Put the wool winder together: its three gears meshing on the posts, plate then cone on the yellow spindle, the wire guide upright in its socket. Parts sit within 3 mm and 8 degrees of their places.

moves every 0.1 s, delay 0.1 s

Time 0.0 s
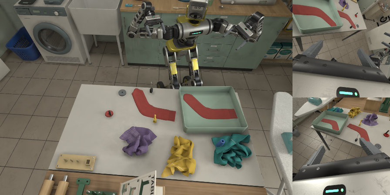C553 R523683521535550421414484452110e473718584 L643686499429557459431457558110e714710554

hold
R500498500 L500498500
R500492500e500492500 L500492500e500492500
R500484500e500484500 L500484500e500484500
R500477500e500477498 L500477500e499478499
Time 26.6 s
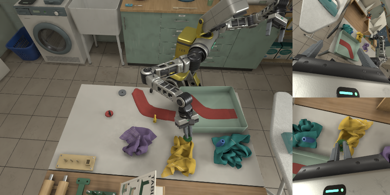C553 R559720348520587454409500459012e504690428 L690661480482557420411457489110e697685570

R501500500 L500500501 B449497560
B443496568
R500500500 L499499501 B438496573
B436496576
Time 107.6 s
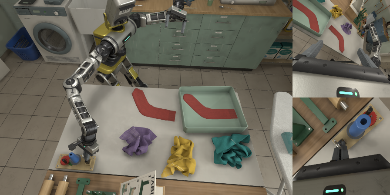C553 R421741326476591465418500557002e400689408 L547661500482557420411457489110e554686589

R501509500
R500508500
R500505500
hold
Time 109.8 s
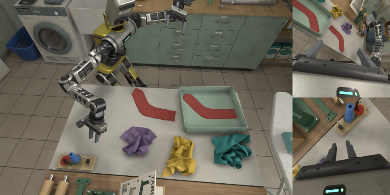C553 R433719344476590465418500557029e395685411 L547661500482557420411457489110e554686589

hold
R500500500
hold
hold
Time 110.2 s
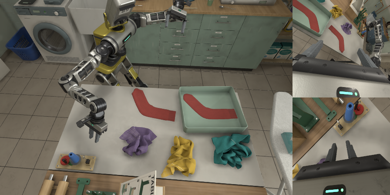C553 R433719344476591465418500557029e395685411 L547661500482557420411457489110e554686589

hold
hold
hold
hold
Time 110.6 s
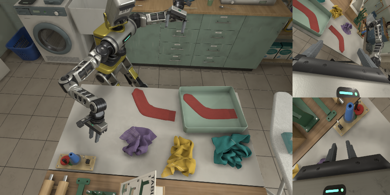C553 R433719344476591465418500557029e395685411 L547661500482557420411457489110e554686589

done
